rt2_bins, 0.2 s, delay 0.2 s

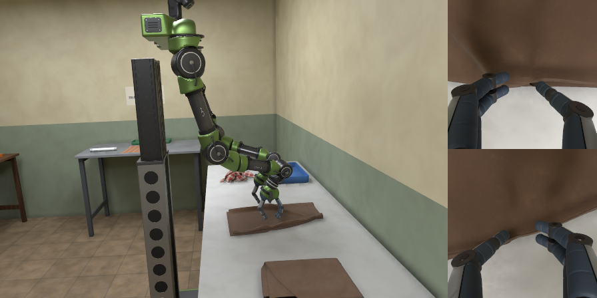R 430 -116 61, 7 0 -100, 100 -1 7, 39, tips 0 -29 146, 12 27 147, -12 27 147. L 434 88 62, 7 0 -100, -100 1 -7, 40, tips 0 29 146, 12 -28 147, -12 -28 147. Base. Camera 134 -1561 709, 6 98 -21, 100 -7 -4

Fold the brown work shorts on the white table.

0 128 128 119 129 132 128 175 128 128 128 128 128 128 128 128 128 128 128 119 128 132 128 174 128 128 128 128 128 128 128 128 128 128 128 128
